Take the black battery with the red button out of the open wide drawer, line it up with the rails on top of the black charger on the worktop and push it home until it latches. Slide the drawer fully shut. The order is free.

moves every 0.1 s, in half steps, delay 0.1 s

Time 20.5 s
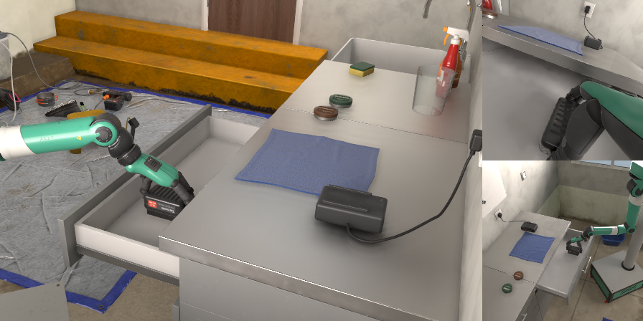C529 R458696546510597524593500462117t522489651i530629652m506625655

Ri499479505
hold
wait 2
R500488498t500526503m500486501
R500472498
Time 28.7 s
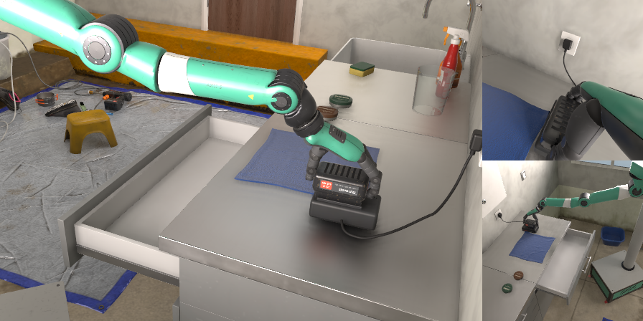C529 R561647500509596525595500468119t523494653i531637649m506630654

R507492497t500526502
hold
hold
hold
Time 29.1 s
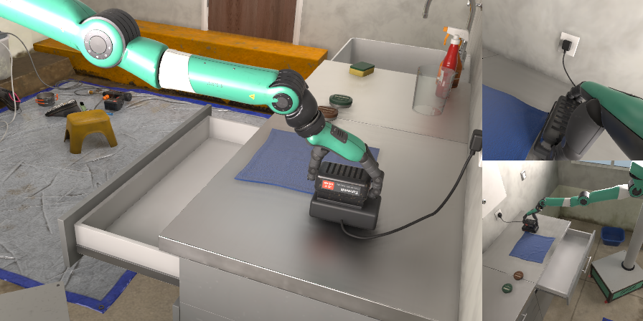C529 R562647500509596526595500469119t523494653i530637649m506630654

hold
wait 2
R502496500
hold
hold
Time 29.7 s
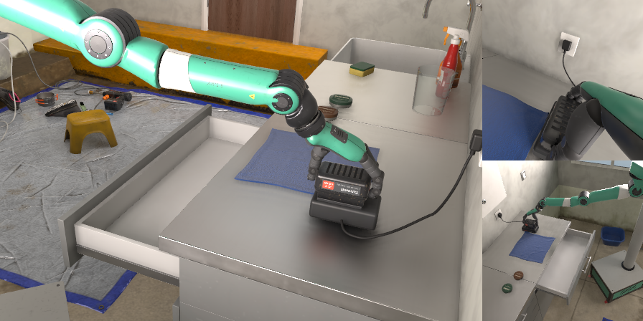C529 R562647500509596526595499468119t523494653i530637649m506630654

hold
R502504500t501526502m499484502
R500512500
R494512501
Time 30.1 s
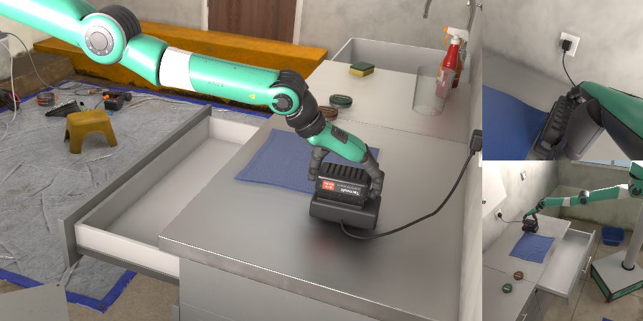C529 R562648500509596526595499468119t524494653i530637649m506630654

R490518502500500502500
R488524502
R487528505500500502500
R487528505501500504500
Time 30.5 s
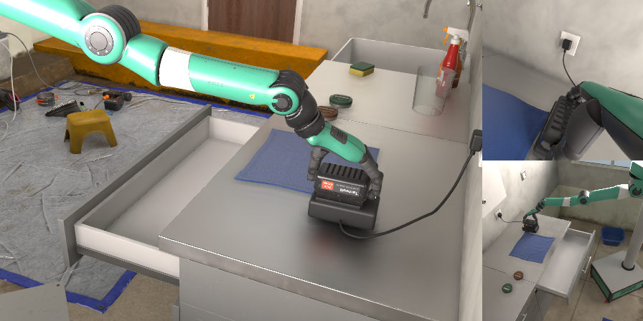C529 R561648500509596525595500468119t525494653i531637649m505630654

Rt498526502
hold
hold
R487534505503500504500
